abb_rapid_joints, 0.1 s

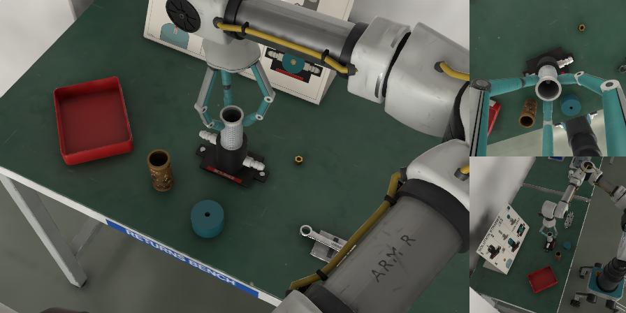R joints 109 25 -97 111 102 -84 -134, 533 5 142, 0 0 -100, -78 -62 0, 32, tips 0 -21 199, 20 12 199, -20 12 199. Torso joints 288. Base. Camera 39 -253 845, 50 26 -83, 45 -89 0
MoveAbsJ [109.5,25.1,-97.3,111.0,101.7,-84.5,-134.1], vmax, fine, tool0;
g_MoveTo 32.3;
Set_thumb [0.0,-21.4,198.8];
Set_index [19.6,11.7,199.2];
Set_middle [-20.2,11.9,199.0];
Set_torso [288.0];
Set_base [0.0,0.0,0.0];

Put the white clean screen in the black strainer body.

MoveAbsJ [107.9,25.1,-98.3,111.4,99.6,-83.3,-133.6], vmax, fine, tool0;
g_MoveTo 17.9;
Set_thumb [0.0,-9.7,195.2];
Set_index [2.1,0.8,193.1];
Set_middle [-2.9,1.6,193.6];
Set_base [0.0,0.1,0.0];
